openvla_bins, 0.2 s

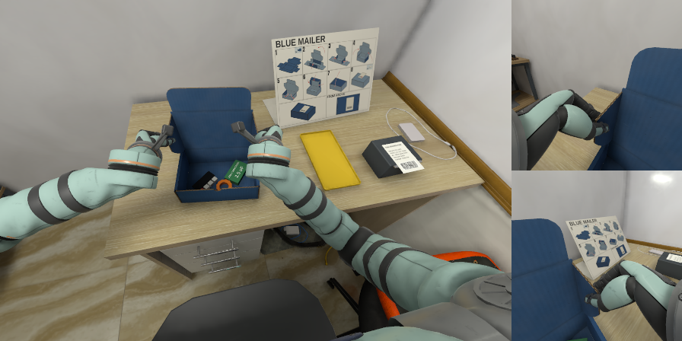R 5 -93 553, -49 -11 86, 77 -52 37, 0, tips 14 32 104, 16 44 106, 4 42 104. L -226 -80 536, 35 -15 92, 86 44 -25, 0, tips 15 -32 105, 17 -44 106, 3 -41 104. Base. Head -12 47. Camera 573, 3 -57 -82

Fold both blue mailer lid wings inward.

119 136 127 132 136 141 0 128 128 128 128 128 128 128 128 128 136 135 128 132 120 115 0 128 128 128 128 128 128 128 127 129 128 128 128 128 128
